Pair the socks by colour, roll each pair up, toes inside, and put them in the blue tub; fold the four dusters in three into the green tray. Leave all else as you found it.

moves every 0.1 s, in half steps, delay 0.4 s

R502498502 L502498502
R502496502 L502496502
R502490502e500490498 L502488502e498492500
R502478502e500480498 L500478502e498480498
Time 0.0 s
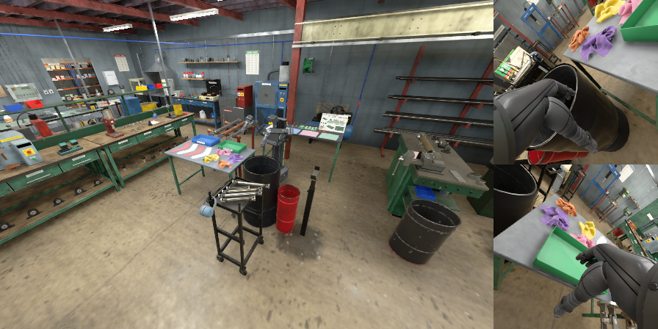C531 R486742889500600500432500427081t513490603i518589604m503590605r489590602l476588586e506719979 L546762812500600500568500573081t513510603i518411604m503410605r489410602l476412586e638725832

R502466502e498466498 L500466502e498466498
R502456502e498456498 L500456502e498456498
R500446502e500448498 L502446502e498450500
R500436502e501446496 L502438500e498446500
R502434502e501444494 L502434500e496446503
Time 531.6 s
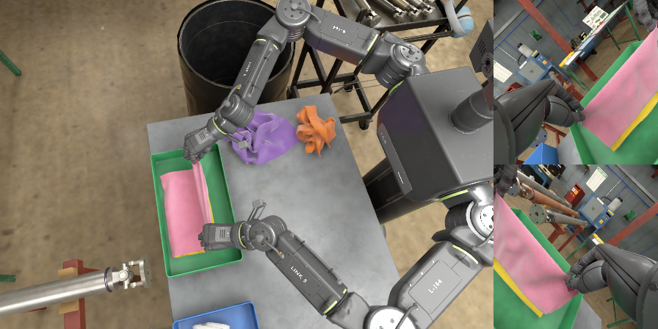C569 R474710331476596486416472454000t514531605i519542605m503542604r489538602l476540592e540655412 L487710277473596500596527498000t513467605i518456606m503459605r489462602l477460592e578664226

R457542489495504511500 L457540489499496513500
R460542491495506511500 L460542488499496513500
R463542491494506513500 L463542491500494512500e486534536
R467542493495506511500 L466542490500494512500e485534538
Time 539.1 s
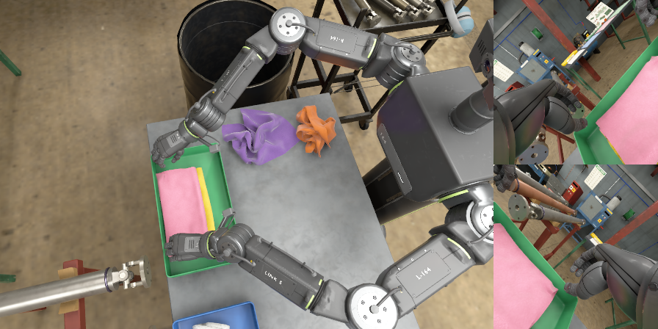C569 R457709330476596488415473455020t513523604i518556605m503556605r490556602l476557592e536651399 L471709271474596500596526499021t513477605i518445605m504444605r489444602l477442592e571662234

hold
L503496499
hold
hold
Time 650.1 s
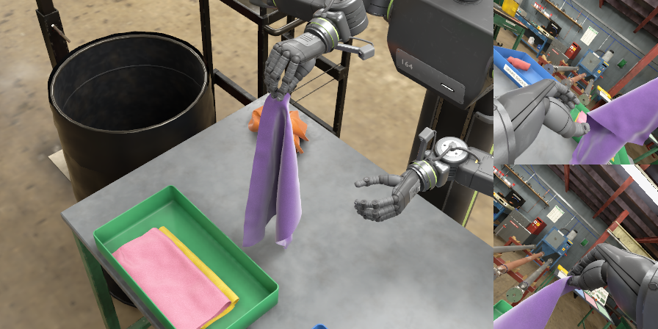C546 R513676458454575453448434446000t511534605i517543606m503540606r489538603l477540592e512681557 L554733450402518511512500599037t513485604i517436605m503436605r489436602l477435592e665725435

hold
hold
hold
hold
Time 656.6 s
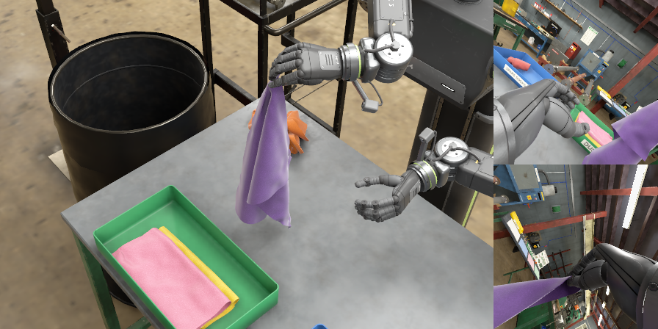C546 R511675465418553523443434450000t511534605i518543606m503540606r489538603l477540592e565644540 L554733449402518511512500599037t513485604i517436605m503436605r489436602l477435592e665725435

hold
hold
hold
hold
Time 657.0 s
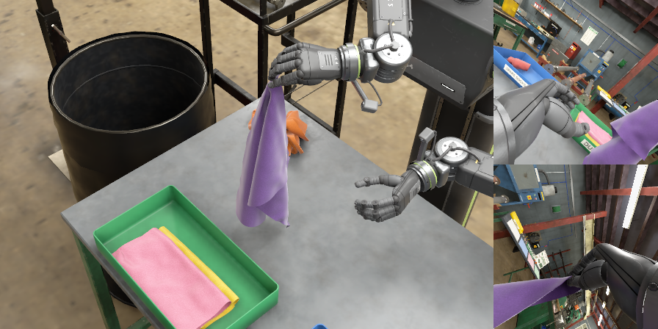C546 R511676465418553523443434450000t511534605i518543606m503540606r489538603l477540592e565644540 L554733450402518511512500599037t513485604i517436605m503436605r489436602l477435592e665725435

hold
hold
hold
hold
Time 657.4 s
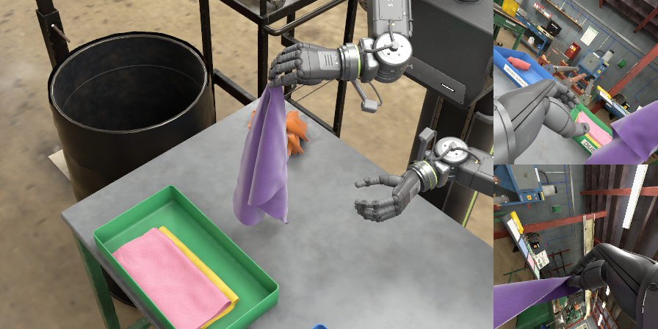C546 R511676465418553523443434450000t511534605i518543606m503540606r489538603l477540592e565644540 L554733450402518511512500599037t513485604i517436605m503436605r489436602l477435592e665725435

L490500524498492505500t500505500i500495500m500495500r500495500l500496500
L481500543499482510500t500509500i500492500m500491500r500491500l500491500e438566512
L469500563498476517500e412620539
L463496572499472519500e408692598
L458498572499466523500e406726663
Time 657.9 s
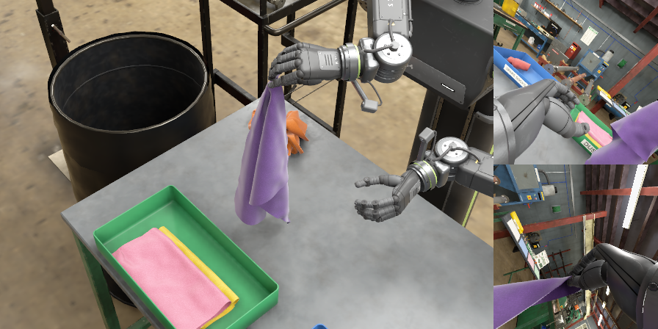C546 R511676465418553523443434450000t511534605i518543606m503540606r489538603l477540592e565644540 L554733450402518511511500599037t513485604i517436605m503436605r489436602l477434592e665725435

L459502565500458525500e407710705
R502498503500500500500 L457504561499454523500e405654706
L452502562497454523500e404598688
L445500557494458522500e406554659
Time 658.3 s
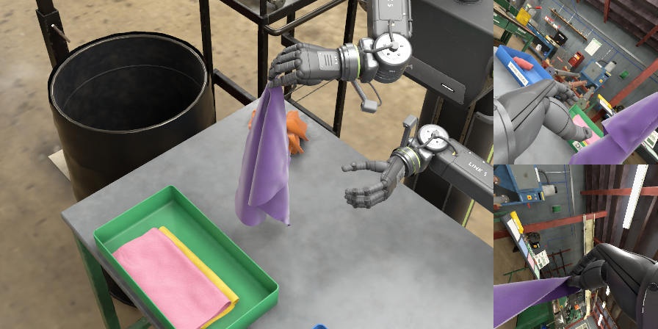C546 R511676465418553523443434450000t511534605i518543606m503540606r489538603l477540592e565644540 L548732460400509499499502600054t513494605i517428605m503427605r489427602l477426592e652742441

L441498550494462522500e411526635
L445498541493466520500e420508610
L452498532494472515500e431496590
L468498520496482509500e455494558
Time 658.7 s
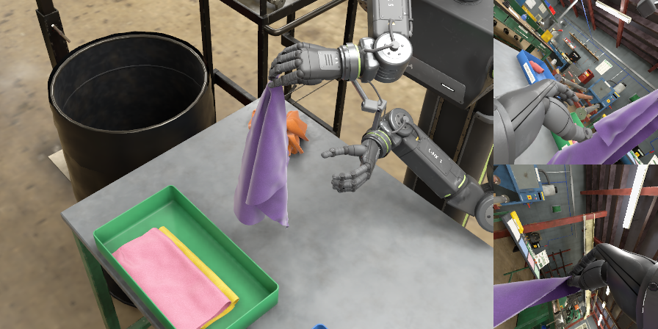C546 R511676465418553523443435450000t511534605i518543606m503540606r489538603l477540592e565644540 L540732469404495473473501596054t513494605i517428605m503427605r489427602l477426592e636772473

L484498512
L496498505499498503500
hold
hold
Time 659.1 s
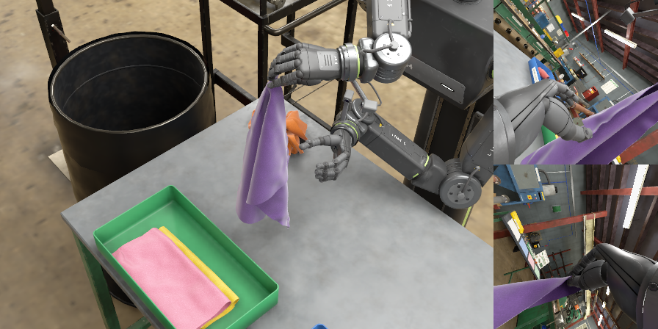C546 R511676465418553523443435450000t511534605i518543606m503540606r489538603l477540592e565644540 L531732475412484455455500589054t513494605i517428605m503427605r489427602l477426592e622775494

hold
hold
hold
hold
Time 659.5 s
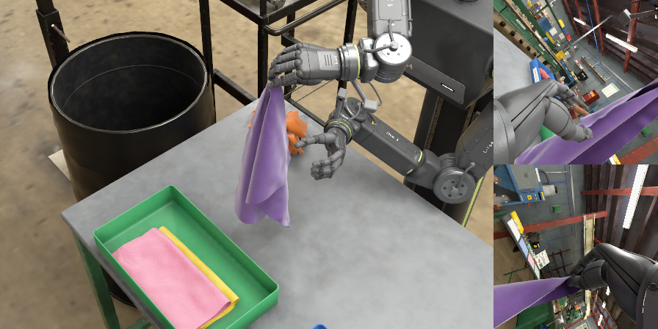C546 R511676465418553523443434450000t511534605i518543606m503540606r489538603l477540592e565644540 L530732475413483453453500588054t513494605i517428605m503427605r489427602l477426592e619774498

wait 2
L495498496
L487498489
L477498483e479488484
L473496481e476484477
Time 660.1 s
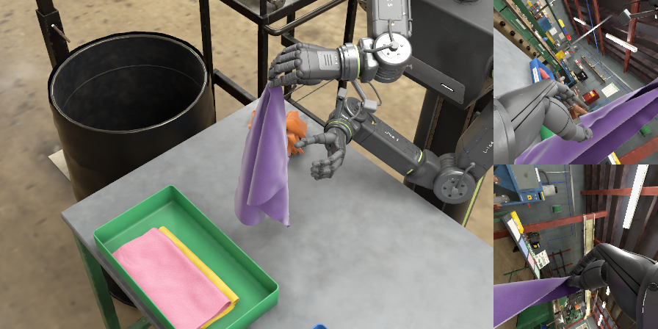C546 R511676465418553523443434450000t511534605i518543606m503540606r489538603l477540592e565644540 L529732475413483454453500588054t513494605i517428605m503427605r489427602l477426592e619774498

L471496477e474482474
L473494476e476484474
R502498503 L476496477e478484478
L482496480e482486480
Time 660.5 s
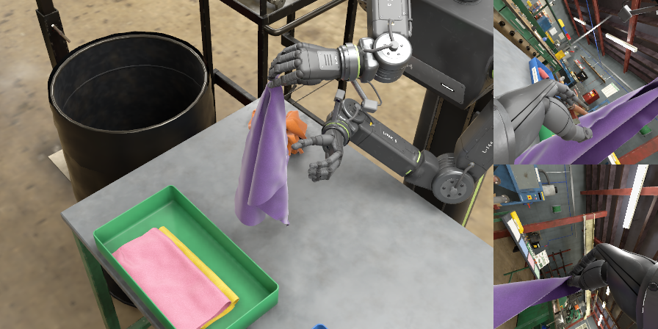C546 R511676465418553523443434450000t511534605i518543606m503540606r489538603l477540592e565644540 L527732474413483453453500588054t513494605i517428605m503427605r489427602l477426592e617774497

L489496488e488490486
hold
hold
hold
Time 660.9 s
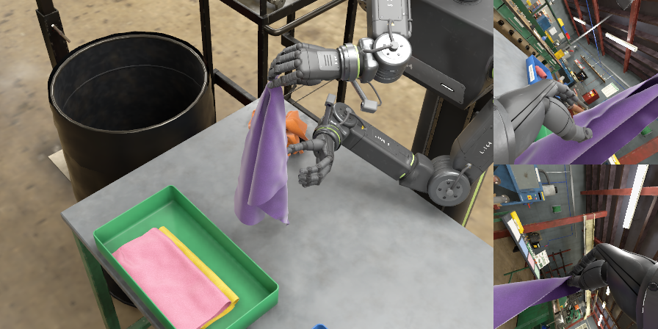C546 R511676465418553523443435450000t511534605i518543606m503540606r489538603l477540592e565644540 L522731469413483453453500588054t513494605i517428605m503427605r489427602l477426592e613771493

hold
hold
hold
hold
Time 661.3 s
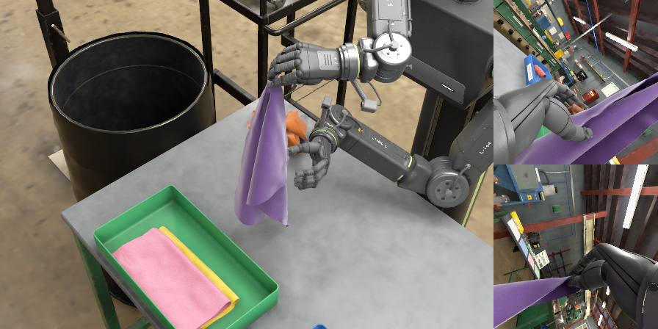C546 R511676465418553523443434450000t511534605i518543606m503540606r489538603l477540592e565644540 L521731468413483453453500588054t513494605i517428605m503427605r489427602l477426592e612770491

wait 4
L503498501500498500500t500495500i500504500m500504500r500504500l500504500
Lt500494500i500505500m500505500r500505500l500505500
L503498498i500505500m500505500r500505500l500505500
Lt500495500i500505500m500505500r500505500l500505500
L503498498t500496500i500505500m500505500r500505500l500505500
